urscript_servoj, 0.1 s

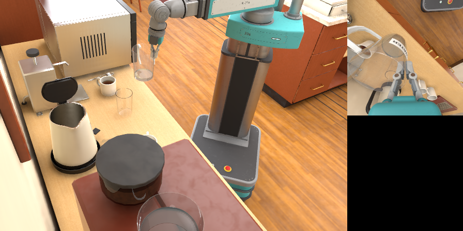R joints 46 9 39 -3 -87 -47, 416 -396 223, 1 -7 -100, -1 100 -7, 2. Torso joints 818. Camera 1533 -55 908, -74 -15 -66, -26 96 6
servoj([0.8086, 0.009, 0.039, -0.0439, -1.5155, -0.8156])
rq_move(246)
set_torso([0.818])

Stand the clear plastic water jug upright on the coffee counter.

servoj([0.8091, 0.009, 0.040, -0.0430, -1.5159, -0.8162])
rq_move(255)
set_torso([0.791])
